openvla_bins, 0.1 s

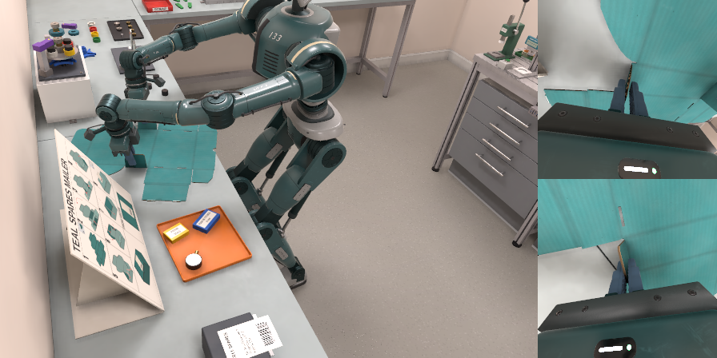R -432 -209 1567, 7 86 51, 7 50 -86, 6. L -422 -60 1390, 6 64 76, -3 -76 65, 9. Base. Camera 915, 8 -76 -64

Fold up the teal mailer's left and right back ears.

128 128 128 128 128 128 0 128 128 128 128 128 128 1 128 128 128
